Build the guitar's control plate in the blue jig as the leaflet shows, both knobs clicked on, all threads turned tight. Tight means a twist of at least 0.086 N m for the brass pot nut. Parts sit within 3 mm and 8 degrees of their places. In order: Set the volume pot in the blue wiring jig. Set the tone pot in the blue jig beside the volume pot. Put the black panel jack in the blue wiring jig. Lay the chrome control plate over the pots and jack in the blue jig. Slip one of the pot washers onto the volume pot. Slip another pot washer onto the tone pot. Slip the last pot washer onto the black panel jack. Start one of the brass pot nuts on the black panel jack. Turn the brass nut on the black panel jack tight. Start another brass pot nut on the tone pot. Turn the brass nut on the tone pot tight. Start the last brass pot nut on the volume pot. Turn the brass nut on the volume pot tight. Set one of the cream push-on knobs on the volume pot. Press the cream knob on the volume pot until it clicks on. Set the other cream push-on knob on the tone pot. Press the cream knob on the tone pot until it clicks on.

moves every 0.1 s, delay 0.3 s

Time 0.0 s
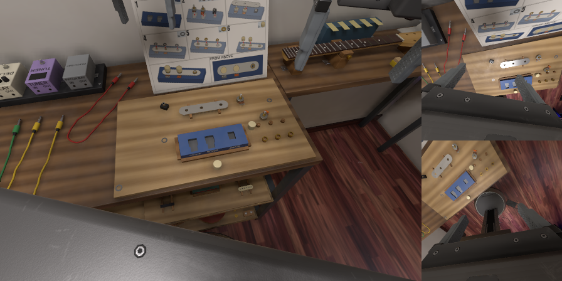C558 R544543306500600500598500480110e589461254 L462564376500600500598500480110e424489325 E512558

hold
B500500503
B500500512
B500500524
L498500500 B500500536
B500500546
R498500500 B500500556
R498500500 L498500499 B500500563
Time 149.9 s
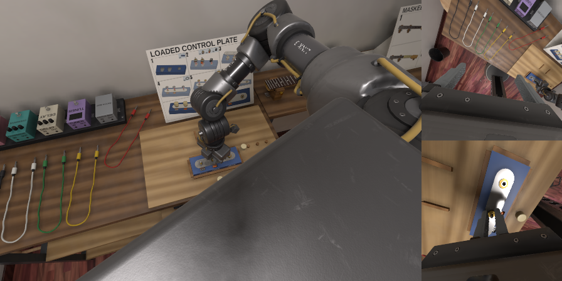C560 R502675330500600500566500425015e538571367 L370563303500600500581500558110e381488241 E464560

R500500499500560500500
R500500499501559500500
R500500500501558500500e503505499
R500500500500559500500
R500500500500560500500
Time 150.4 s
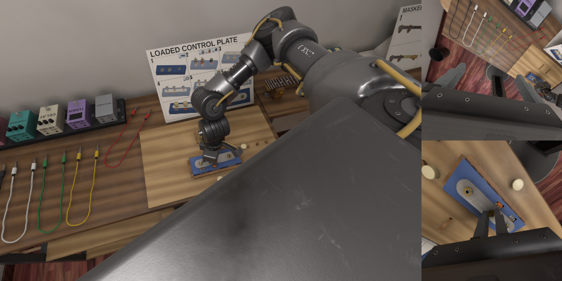C560 R502675330500600500454500411015e542576366 L370564303500600500581500558110e381488241 E464560

R500499500500559500500
R499500500500559500500e503504499
R499500500500559500500
R500500500500559500500
R500500499500559500500
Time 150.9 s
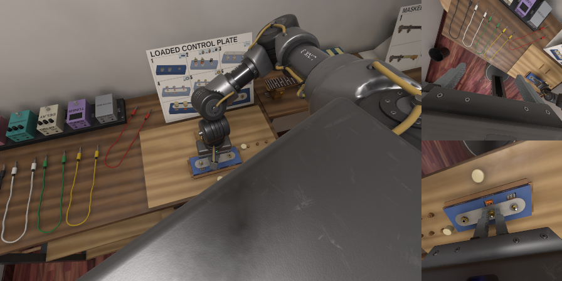C560 R502675330500600500400500500015e544579365 L370564303500600500581500558110e381488241 E464560

R500500499500559500500e502503499
R500500500500559500500
R500499500500560500500
R500499500500559500500
R499500499500559500500
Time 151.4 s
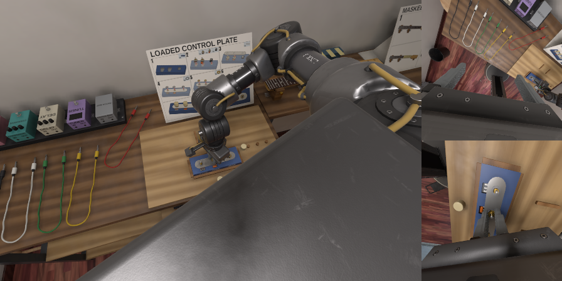C560 R502675330500600500454500589015e546581365 L370564303500600500581500558110e381488241 E464560

R499500500500558500500e501504498
R500500499500555500500
R500500500500536500500
hold
R500499500500502500500
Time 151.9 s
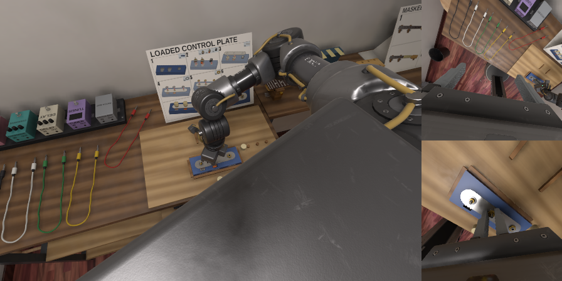C560 R502675330500600500556500583015e548585363 L370564303500600500581500558110e381488241 E464560

hold
hold
R500500499500500500507
hold
hold
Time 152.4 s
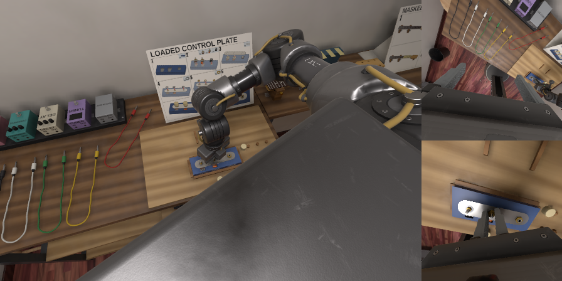C560 R502675330500600500572500569015e548585363 L370564303500600500581500558110e381488241 E464560

R500500500
R500500500500496500500
R500500500500476500500
R500500500500454500500
R500500500500443500500e496493503
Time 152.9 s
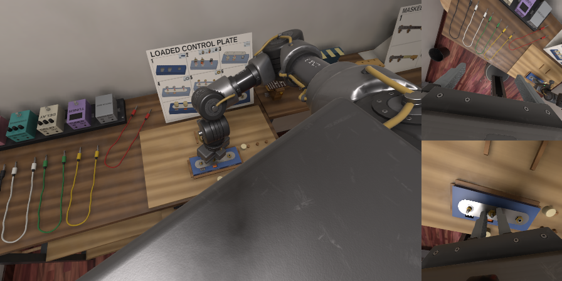C560 R502675330500600500572500569022e548585363 L370564303500600500581500558110e381488241 E464560

R500499500500441500500
R500499500500441500500
R500500500500441500500
R500500500500440500500e496493503
R500500500500441500500
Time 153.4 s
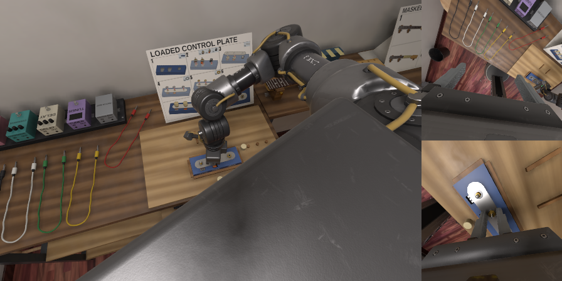C560 R502675330500600500482500598022e547582364 L370564303500600500581500558110e381488241 E464560

R500500500500441500500
R500500500500441500500
R500500500500441500500e495493502
R500499500500441500500
R500499500500440500500
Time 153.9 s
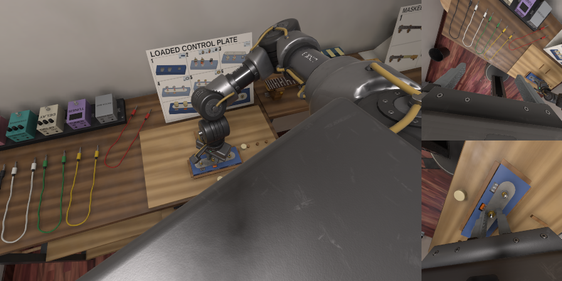C560 R502675330500600500404500529022e545580365 L370564303500600500581500558110e382488241 E464560

R500500500500441500500
R500500500500441500500e495493502
R500500500500441500500
R500500500500440500500
R500500499500441500500e495493502
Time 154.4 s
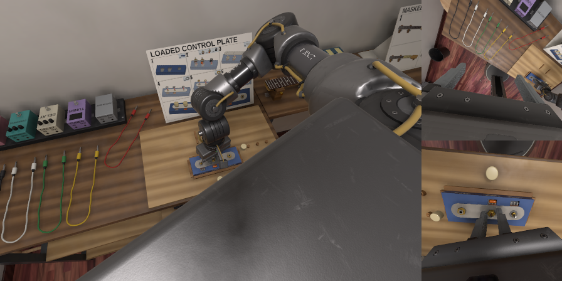C560 R502675330500600500430500429022e542576366 L370564303500600500581500558110e381488241 E464560

R501499500500441500500
R500499500500441500500
R500500500499441500500
R500500500499441500500e493492501
R500500500500440500500
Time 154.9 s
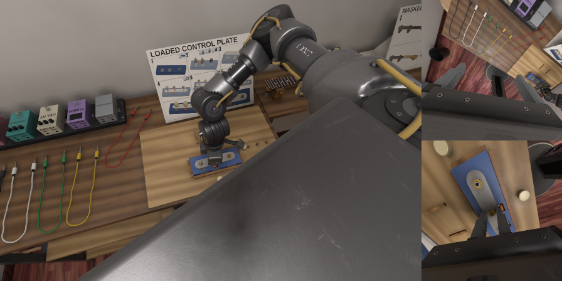C560 R502675330500600500531500405022e539573367 L370564303500600500581500558110e381488241 E464560

R500500499500445500500
R500499500500465500500
R500499500500487500500
hold
hold
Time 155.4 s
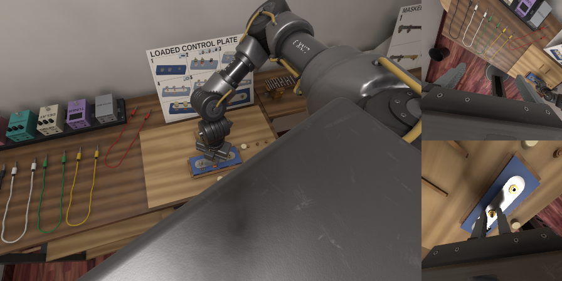C560 R502675330500600500594500467022e537570367 L370564303500600500581500558110e382488241 E464560

R500500500500501500495
hold
R500500499500500500495
R500500499500500500495
hold
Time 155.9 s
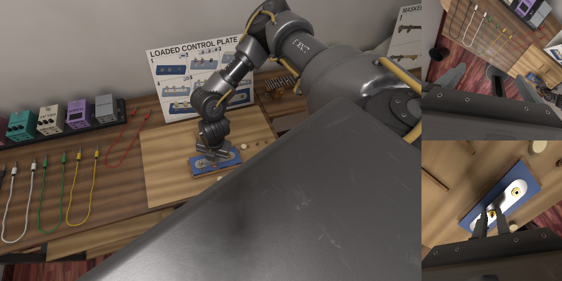C560 R502674330500600500596500472017e536570367 L370564303500600500581500558110e381488241 E464560

R500500500
R500500500500504500496
R500500500500524500505
R500500500500546500500e505504500
R500500500500556500500
R500500500500558500500
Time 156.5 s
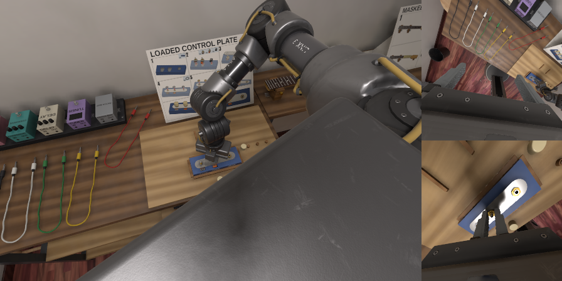C560 R502674330500600500595500470014e536570367 L370564303500600500581500558110e381488241 E464560

R500500500500558500500e506506499
R500500500500559500500
R500500500501558500500
R500500500501558500500e504506499
R500500499500558500500
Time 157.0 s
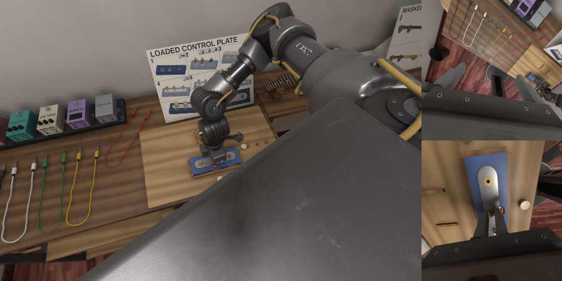C560 R502674330500600500529500404014e539573367 L370564303500600500581500558110e381488241 E464560

R500500500500559500500
R500500500500560500500
R500500500500559500500e504504499
R500500500500559500500
R499500499500559500500
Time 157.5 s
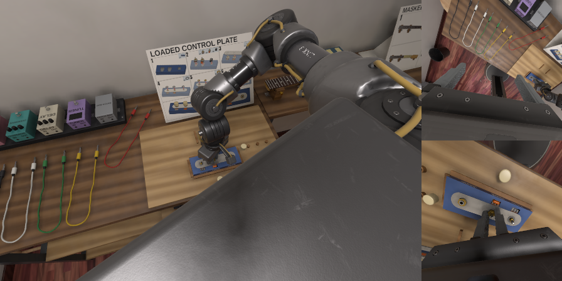C560 R502674330500600500422500437014e543577366 L370563303500600500581500558110e382488241 E464560

R499500499500559500500
R500500500500559500500e503505498
R500500500500559500500
R500500500500559500500
R499500499500559500500
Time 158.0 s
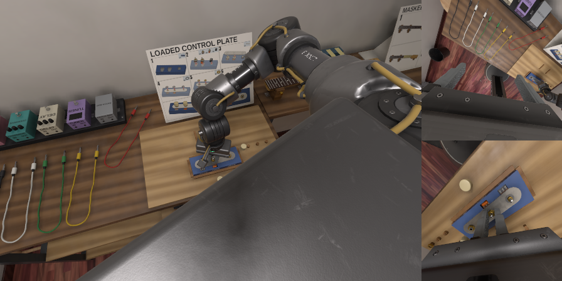C560 R502674330500600500404500529014e545579365 L370563303500600500581500558110e381488241 E464560

R499500499500555500500e501503499
R500500499500535500500
hold
R500500499500503500500
hold
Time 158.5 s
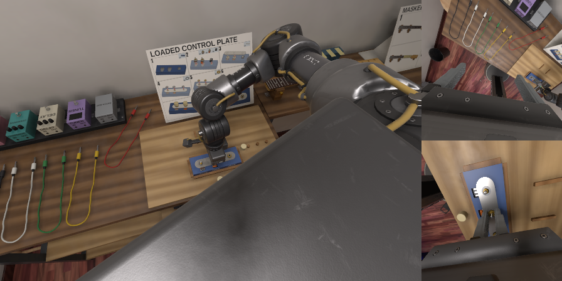C560 R502674330500600500485500599014e546582364 L370563303500600500581500558110e381488241 E464560

hold
R500500499499516500500
R500500499499529500500
R500500499500522500500
R500500499500509500500
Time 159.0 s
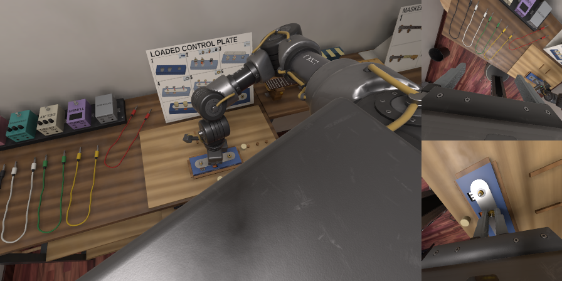C560 R502674330500600501492499600014e547582364 L370564303500600500581500558110e381488241 E464560

hold
hold
R500500499500500500510
R500500499500500500506
hold
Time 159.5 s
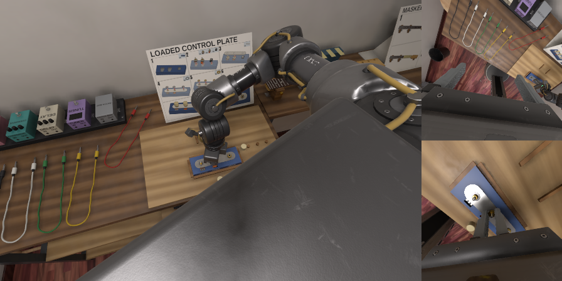C560 R502674330500600500518500598015e547583364 L370564303500600500581500558110e381488241 E464560

hold
hold
hold
R500491501e497488505
R502482501500498500500e495478508
R512481502500488500500e506478508
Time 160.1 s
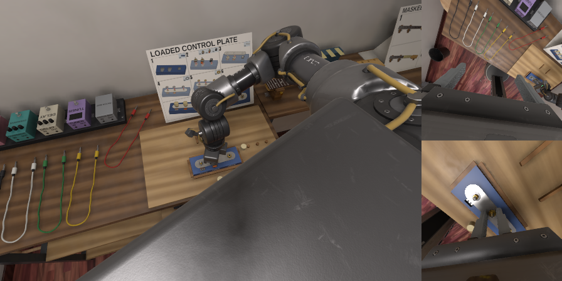C560 R502675330500600500518500598021e547583364 L370564303500600500581500558110e381488241 E464560

R523487503500478500500
R530493504500472500500
R533498506500469500500
R534501506500468500500
R533501505500468500500
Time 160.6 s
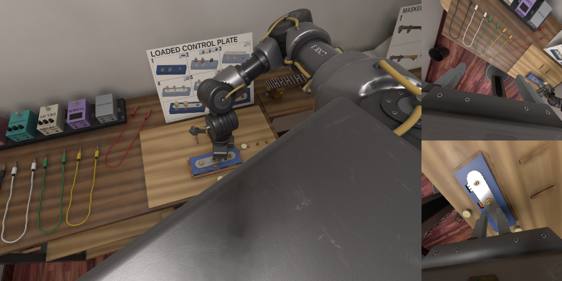C560 R508667331500600500496500600021e550575367 L370564303500600500581500558110e382488241 E464560

R532500505500467500500
R532500505500468500500e537491493
R532501505500468500500
R533501506500468500500
R533500505500468500500
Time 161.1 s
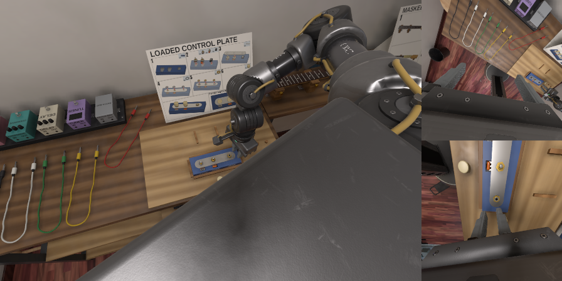C560 R527668334499600500436500577021e574572364 L370564303500600500581500558110e382488241 E464560

R533500505500468500500
R532501505500468500500
R532501505500468500500
R533500505500467500500
R532501505500468500500
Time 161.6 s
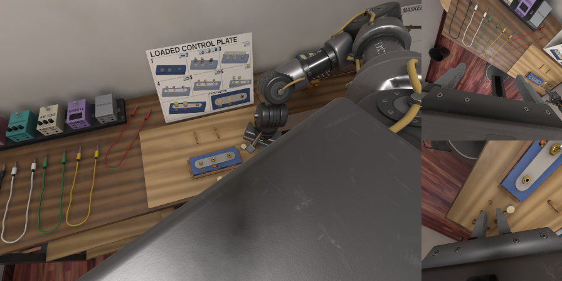C560 R545668337500600500404500529021e595567357 L370564303500600500581500558110e381488241 E464560

R527509505501473500500
R522516504500478500500
R512517502500487500500
R504514501
R500509500
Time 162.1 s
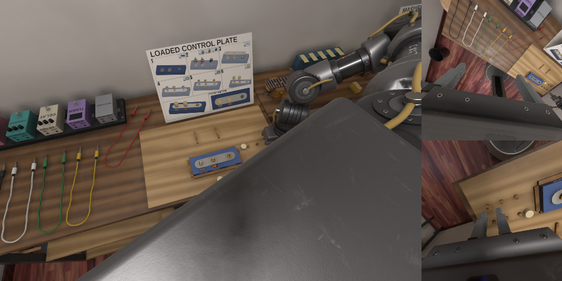C560 R559671340500600500402500481021e607563350 L370563303500600500581500558110e381488241 E464560

Re495500503
hold
hold
hold
hold
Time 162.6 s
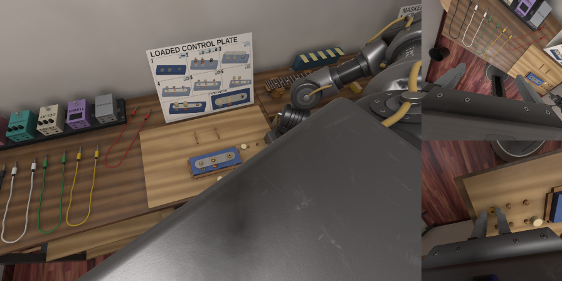C560 R561676340500600500404500473021e608565349 L370564303500600500581500558110e381488241 E464560

R499504500
R499508500
R499509500500501500500
R500507500
R500504500
hold
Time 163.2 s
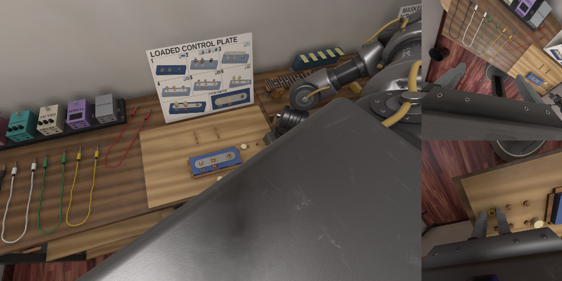C560 R561678340500600500404500474021e607565350 L370564303500600500581500558110e381488241 E464560

hold
R500500500500500500479
hold
hold
hold
hold
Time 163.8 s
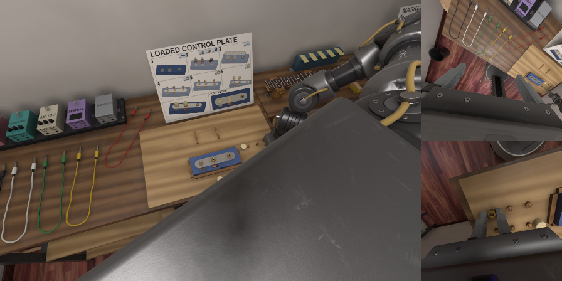C560 R561680340500600500403500474016e606567350 L370564303500600500581500558110e381488241 E464560

hold
R500490500500500500505
R499480500500499500500
R495474499500493500500
R489473497500486500500
R481482495500477500500
R474492495500469499500
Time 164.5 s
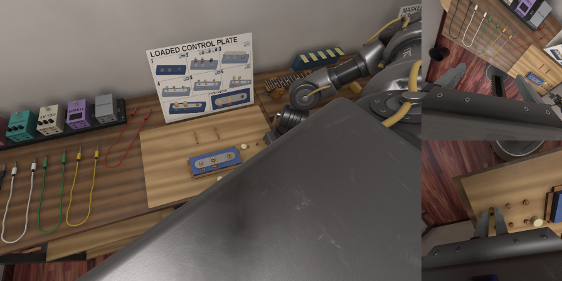C560 R561676340500600500403500474014e608564349 L370564303500600500581500558110e381488241 E464560

R471498495500466499500
R470500495500465500500
R470500495500465500500e466508518
R471499494500465500500e464507517
R471498494500465500500e464506515
